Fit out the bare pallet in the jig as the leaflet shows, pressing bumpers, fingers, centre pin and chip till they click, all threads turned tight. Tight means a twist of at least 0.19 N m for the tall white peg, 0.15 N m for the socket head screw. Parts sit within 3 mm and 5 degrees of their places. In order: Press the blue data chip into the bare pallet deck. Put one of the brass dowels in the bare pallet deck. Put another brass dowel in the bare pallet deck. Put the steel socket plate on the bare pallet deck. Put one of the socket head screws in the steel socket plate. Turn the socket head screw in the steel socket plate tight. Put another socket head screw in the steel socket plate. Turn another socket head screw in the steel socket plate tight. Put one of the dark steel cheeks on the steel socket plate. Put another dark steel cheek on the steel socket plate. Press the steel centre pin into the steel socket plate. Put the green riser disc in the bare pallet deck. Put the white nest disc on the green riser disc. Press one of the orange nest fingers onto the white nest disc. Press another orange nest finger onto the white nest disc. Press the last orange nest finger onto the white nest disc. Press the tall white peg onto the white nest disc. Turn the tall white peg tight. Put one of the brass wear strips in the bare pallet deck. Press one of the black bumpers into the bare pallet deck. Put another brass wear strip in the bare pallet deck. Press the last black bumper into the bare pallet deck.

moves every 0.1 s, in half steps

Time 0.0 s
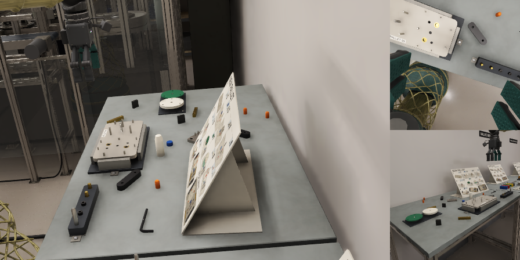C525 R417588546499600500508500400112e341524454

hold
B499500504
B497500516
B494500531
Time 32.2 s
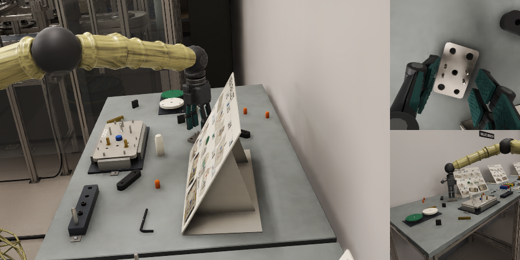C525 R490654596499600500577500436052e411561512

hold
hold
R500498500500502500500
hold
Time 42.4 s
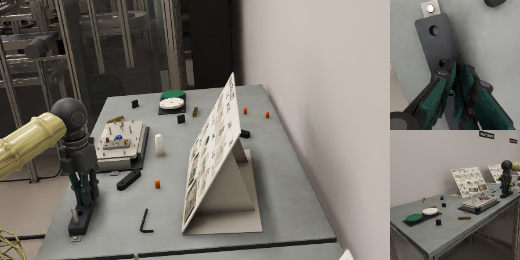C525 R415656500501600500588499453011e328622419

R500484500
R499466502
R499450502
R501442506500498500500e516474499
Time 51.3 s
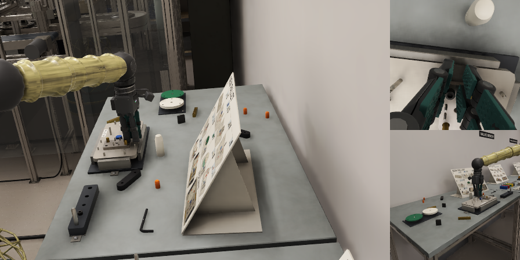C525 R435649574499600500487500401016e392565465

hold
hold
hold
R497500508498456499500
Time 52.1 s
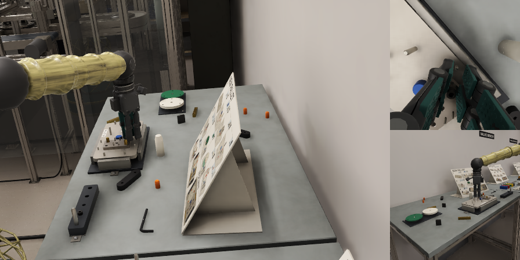C525 R434649578500600500563500422016e393565468

R489500512500394500500e503504502
R485498511501392498500
R483498507501394498500
R482498505498400499500e500504497
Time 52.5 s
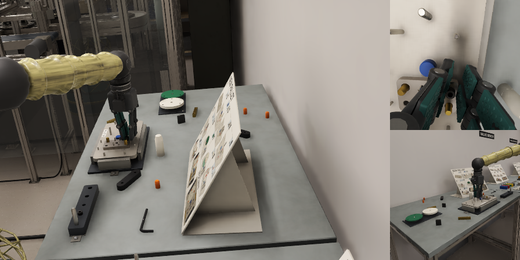C525 R431649580500600500600500491016e394565468

R488500504498436499500
R496500502
hold
hold
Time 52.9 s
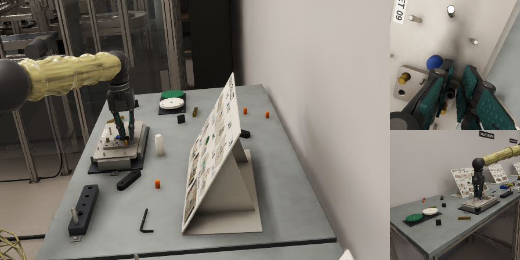C525 R430649580501600500600499510016e394566468

R506500499502544501484
R513500499502586501500
R515498496500604500500e500494503
R516498494500606500500
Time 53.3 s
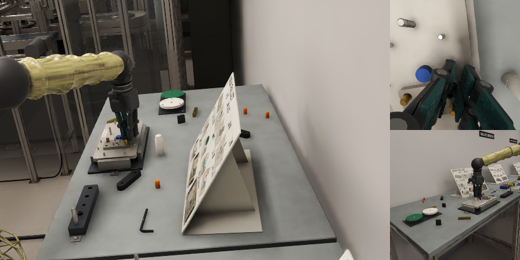C525 R433649579500600500587500450012e394565468

R514498490500608500500e498500496
R512498486500608500500e496502495
R508498486500608500500e494500491
R506498485500606500500e492498490
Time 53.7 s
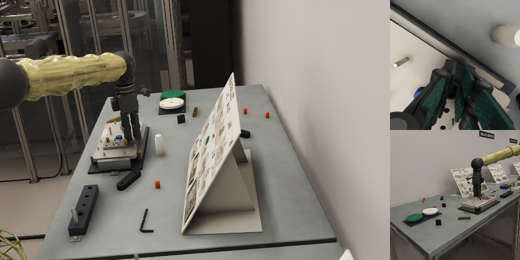C525 R435649577500600500533500406012e393565467

R502498487500596500500e492496490
R500498493500560500500e496500495
hold
hold
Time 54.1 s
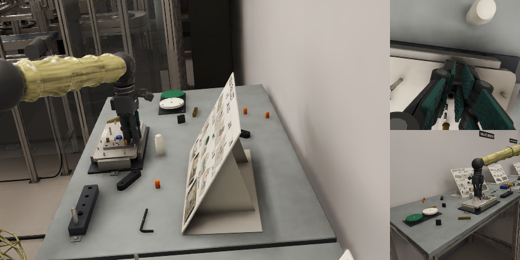C525 R435649574500600500488500401012e392565465

R500498503500500500500
R500498503500500500510
R500498503500500500504
hold
hold
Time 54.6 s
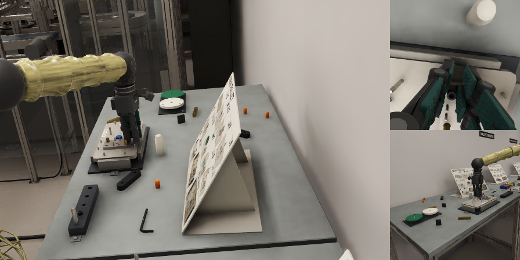C525 R436649575500600500487500401016e392565465

hold
hold
R497500508500456500500
R497498515498412499500
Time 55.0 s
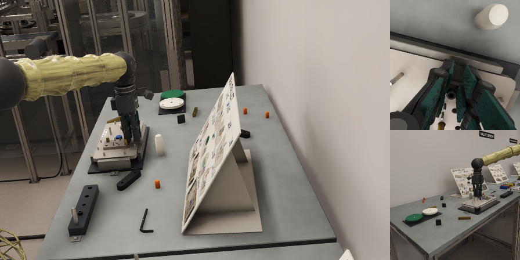C525 R435649576500600500509500400016e392564466

R496498517498398499500e508502510
R491500516500398500500e507510507
R489500512500396500500e505508506
R488498511500394500500e504502505
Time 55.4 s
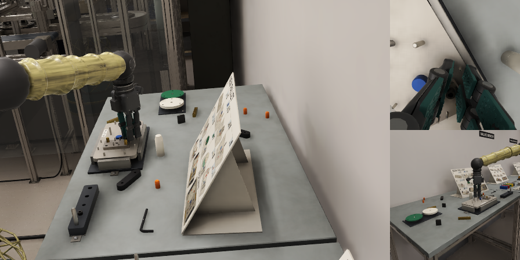C525 R434649578500600500570500429016e394565468

R485498511500392500500e502502501
R484498509501392498500e500504500
R485500504500398497500e498502496
R489500502498438499500e500504497
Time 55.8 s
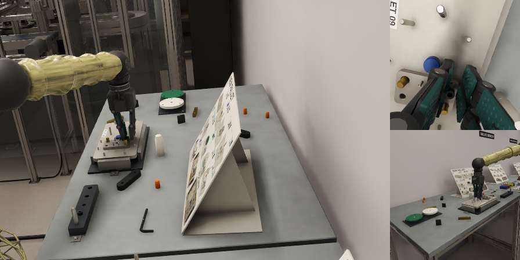C525 R430649580501600500600499506016e394566468

R494500501500478500500
hold
hold
R506498499500544500484
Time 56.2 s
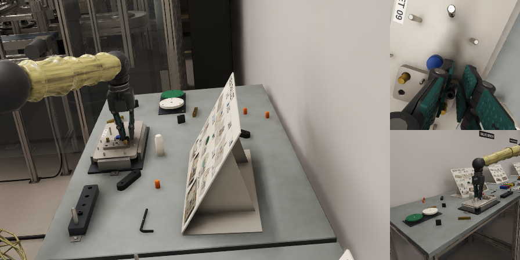C525 R430649580501600500600499506016e394566467

R513498499499588502500
R517498497500604500500e502496504
R515498493500606500500e498498496
R514498490500608500500e496498492
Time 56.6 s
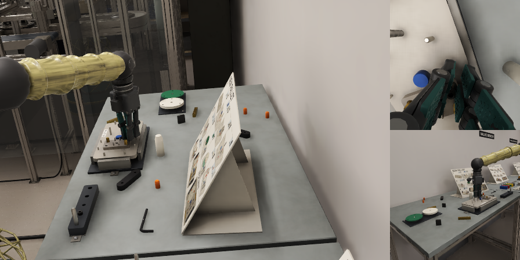C525 R433649579500600500582500442012e394565468

R512498486500610500500e495496494
R508498486500608500500e495498494
R504498483500606500500e492500490
R503498485500596500500e492500490
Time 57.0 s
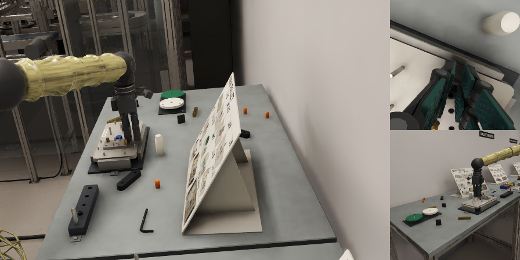C525 R435649575500600500505500400012e392565466

R501498491500560500500
hold
hold
hold
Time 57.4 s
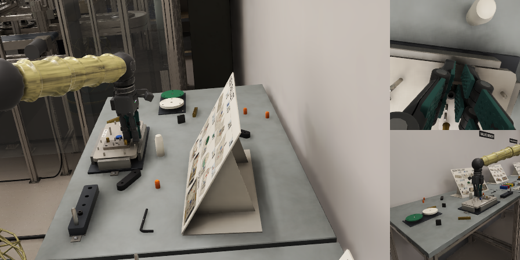C525 R435649574500600500487500401012e392565465

R499496509498456499510
R499496516498412499504e510500514
R496498519500396500500e509504511
R492502514500396500500e505504506
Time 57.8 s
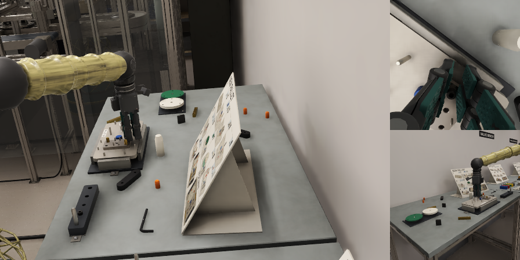C525 R435649577500600500546500411016e393565467

R489500512498396499500e505504506
R486498512498394499500
R485498511500392500500
R483498507500392500500e500504497
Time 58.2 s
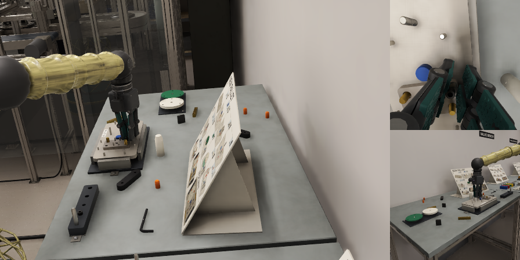C525 R432649579500600500596500472016e394565468

R484500506500400500500e499508494
R489500505500438500500e500504497
R496500502500478500500
hold
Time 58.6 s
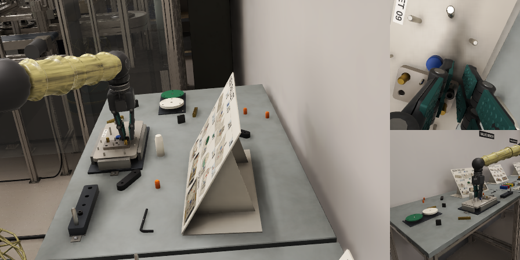C525 R430649580500600500600500510016e394566468

R498498499500500500500
hold
R500500500500508500484
R504500501500544500500
